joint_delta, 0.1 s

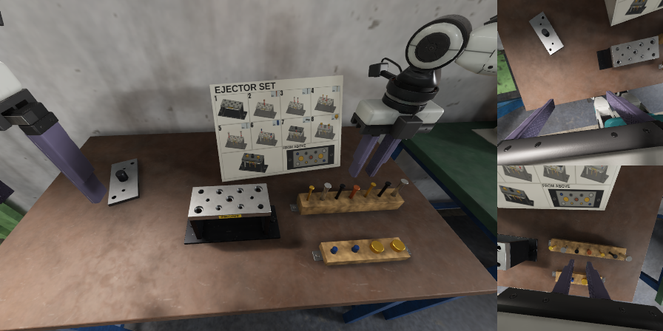R joints 115 50 -111 98 106 -87 42, 471 -267 173, 0 1 -100, 5 -100 -1, 30. L joints 127 67 -94 121 -61 107 -122, 325 284 283, 0 -1 -100, 0 -100 1, 128. Torso joints 355. Base. Camera 152 0 507, 71 0 -71, 0 -100 0

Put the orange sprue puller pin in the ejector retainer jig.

R462506488474469527465500 L472568491478434521405500 B500500500
